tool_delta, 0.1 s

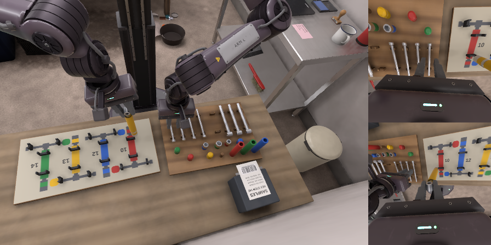R -105 499 299, 23 97 6, -95 24 -23, 17. L 32 631 336, -2 100 -6, -99 -3 -15, 22. Base. Camera 1522, 10 87 48, 99 -11 0

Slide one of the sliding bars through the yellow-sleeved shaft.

R499499500500500500483 L497504512503494494500 B500500500
